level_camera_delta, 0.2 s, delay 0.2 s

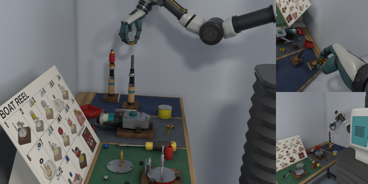R -20 249 1488, 0 100 0, -89 0 -46, 21, tips 15 27 124, 24 63 126, 6 63 125, -10 43 56, -22 42 51. Base. Camera 1334, 1 31 95, 100 -4 0

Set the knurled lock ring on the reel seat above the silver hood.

R501505468500466500485t500511497i498495498m500495498r500500500l501500500 B500500500
